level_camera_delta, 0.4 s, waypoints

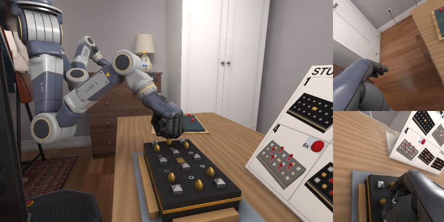R 7 186 486, 0 100 0, 94 0 -34, 0, tips 18 40 107, 19 52 108, 7 44 74, -9 40 66, -21 39 60. L -336 54 1105, 1 100 -1, -85 0 -52, 96, tips 15 12 123, 21 -106 124, 4 -106 125, -13 -107 122, -28 -104 102. Base. Camera 248, 0 21 98, 100 0 0

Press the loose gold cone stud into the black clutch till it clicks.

R500525500500500500501t503518487i504482488m500500497r500500497l500500497 L499500500 B500500500
